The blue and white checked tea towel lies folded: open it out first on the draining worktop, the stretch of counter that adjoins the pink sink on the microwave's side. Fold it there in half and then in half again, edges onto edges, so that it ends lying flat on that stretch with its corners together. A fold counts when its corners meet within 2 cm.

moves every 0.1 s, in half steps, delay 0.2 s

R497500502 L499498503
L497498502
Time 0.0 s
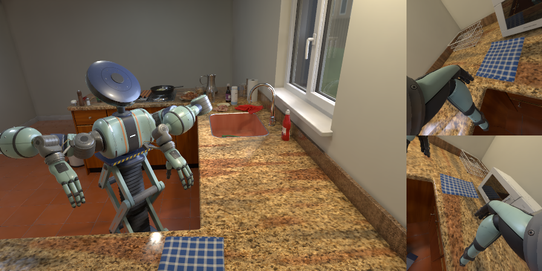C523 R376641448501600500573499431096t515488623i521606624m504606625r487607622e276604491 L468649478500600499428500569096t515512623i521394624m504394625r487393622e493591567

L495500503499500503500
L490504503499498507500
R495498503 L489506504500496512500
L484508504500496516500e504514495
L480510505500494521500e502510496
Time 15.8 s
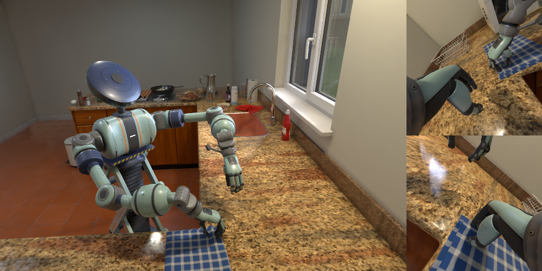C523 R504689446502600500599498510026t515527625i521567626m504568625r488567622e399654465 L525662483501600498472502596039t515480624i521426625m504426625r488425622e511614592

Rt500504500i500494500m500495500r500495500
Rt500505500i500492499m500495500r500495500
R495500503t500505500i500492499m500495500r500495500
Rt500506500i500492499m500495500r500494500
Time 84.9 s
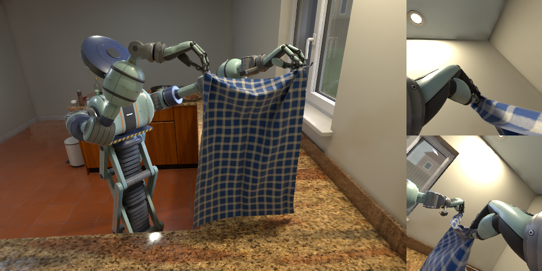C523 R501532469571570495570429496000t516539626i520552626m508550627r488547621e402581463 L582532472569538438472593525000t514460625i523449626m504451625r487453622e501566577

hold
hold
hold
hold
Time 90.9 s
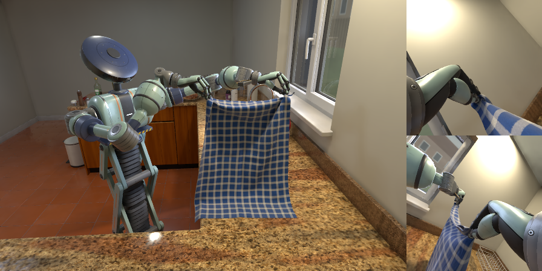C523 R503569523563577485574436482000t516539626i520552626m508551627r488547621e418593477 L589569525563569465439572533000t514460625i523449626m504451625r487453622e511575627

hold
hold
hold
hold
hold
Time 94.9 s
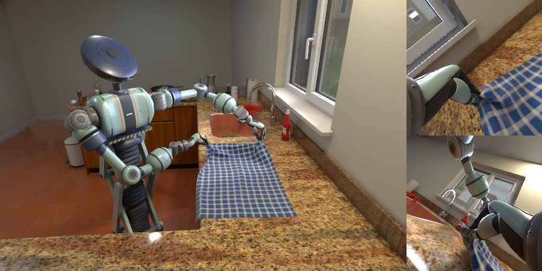C523 R500667613574554540547416525000t515539626i520552626m508551627r488547621e399668525 L586668617516599497403516517000t514459625i523449626m504451626r487453622e489600674

R494536529502494496500e494502526 L493546536503498510500
R493536527502494496500e508494514 L494544533500496509500
R492532523501496497500 L495540531501498506500
R495516512 L497522518500500504500
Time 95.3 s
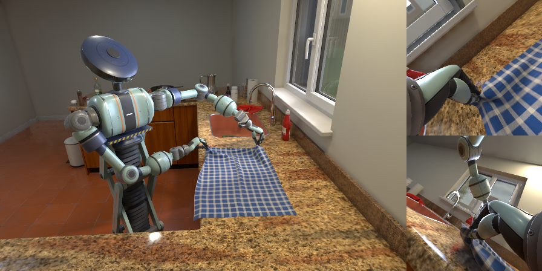C523 R499675620574551544544414526000t515539626i520552626m508551627r488547621e395670533 L585679625509600498402509516000t514459625i523449626m504451626r487453622e490600673

R498502504499498498500
L497498502
hold
hold
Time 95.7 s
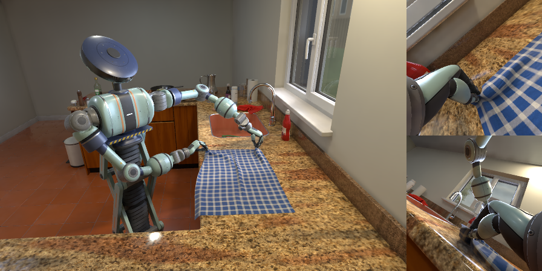C523 R498680623573550546543413526000t515539626i520552626m508551627r488547621e397669535 L585685629505600498401505515000t514459625i523449626m504451626r487453622e491601672

hold
R497496502
hold
hold
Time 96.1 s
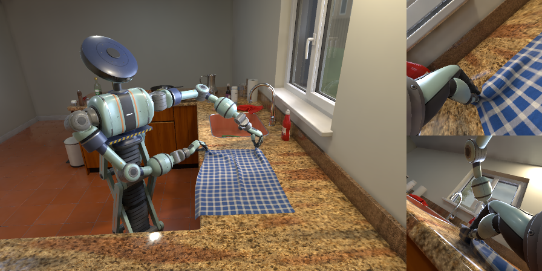C523 R498680623573550546542413527000t515539626i520552626m508551627r488547621e397669534 L584685629505600499401505515000t514459625i523449626m504451626r487453622e491601672

hold
L505502504
L515504505
L517506506
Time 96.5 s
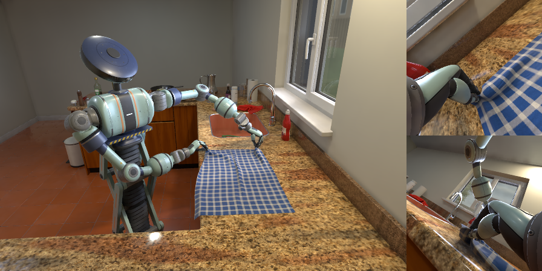C523 R498680623573550546542413527000t515539626i520552626m508551627r488547621e397669534 L584685628505600499401505515000t514459625i523449626m504451626r487453622e491601672

L515504505
L507502505
hold
hold
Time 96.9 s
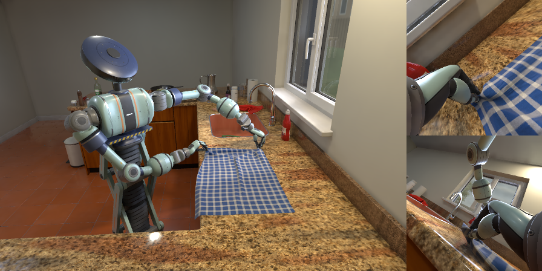C523 R498680623573550546542413527000t515539626i520552626m508551627r488547621e397669534 L589686630505600499401505515000t514459625i523449626m504451626r487453622e494601669

hold
hold
hold
L496498500
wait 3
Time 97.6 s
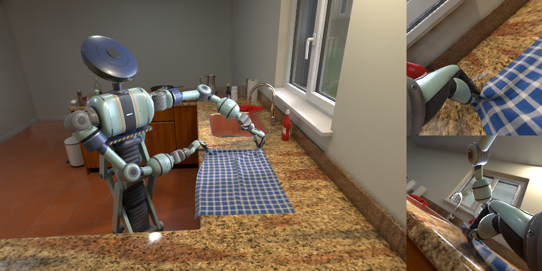C523 R498680623573550546542413527000t515539626i520552626m508551627r488547621e397669534 L589686630505600499401505515000t514459625i523449626m504451626r487453622e494601668

hold
Rt504537482m497487493
Rt502527488i500488494m496493495r499505501
Rt501505496i501503499m498505499r499514502
Rt500489499i501514501m501515499r499517501
Rt500487499i499515500m501514499r500512500
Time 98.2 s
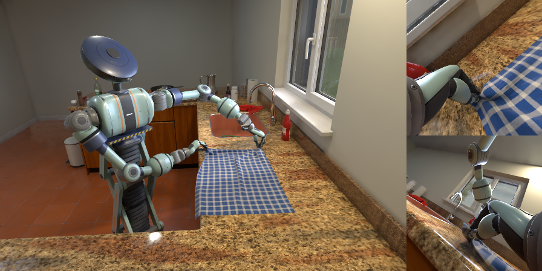C523 R498680623573550546542413527000t515539626i520553626m503550626r487547621e397669534 L589686630505600499401505515000t514459625i523449626m504451626r487453622e494601669

Rt499485500m500513499r501507499
Rt500493500i500504499m500506500r501505499
Rt500498500m500502500
Rt500501500i500499500
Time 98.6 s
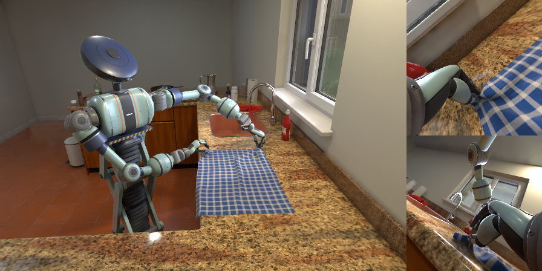C523 R498680623573550546542413527022t515529624i521567626m504565625r487563622e397669534 L589686630505600499401505515000t514459625i523449626m504451626r487453622e494601669

hold
hold
hold
hold
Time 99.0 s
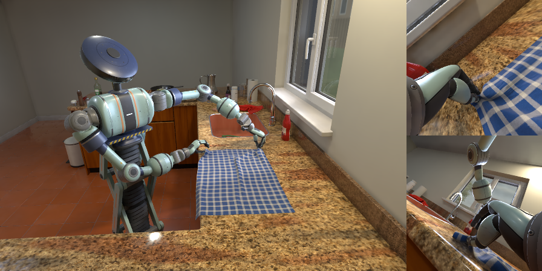C523 R498680623573550546542413527025t515527624i521567625m504567625r487567621e397669534 L589686630505600499401505515000t514459625i523449626m504451626r487453622e494601669

R486496496
R475492489
R461488481
R451482475e475514452
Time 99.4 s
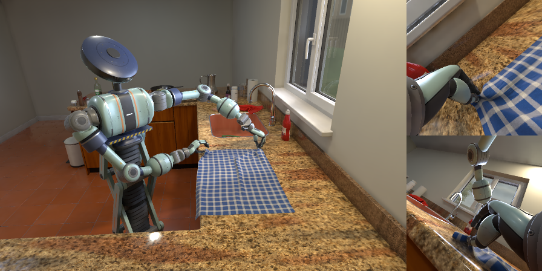C523 R498680623573550546542413527025t515527624i521567625m504567625r487567621e396670534 L589686630505600499401505515000t514459625i523449626m504451626r487453622e494601669

R445474472e479510438
R449468471500500500500e476510445
R467478482e482508469
Re495502487
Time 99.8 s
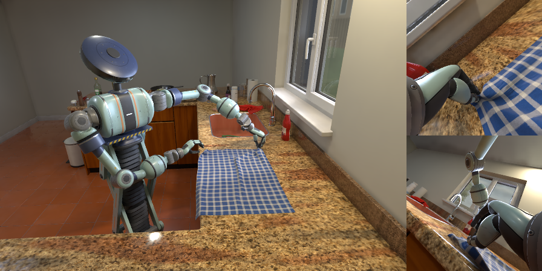C523 R488677617573550546542413527025t515527624i521567625m504567625r487567621e389674526 L589686630505600499401505515000t514459625i523449626m504451626r487453622e494601668

hold
hold
hold
hold
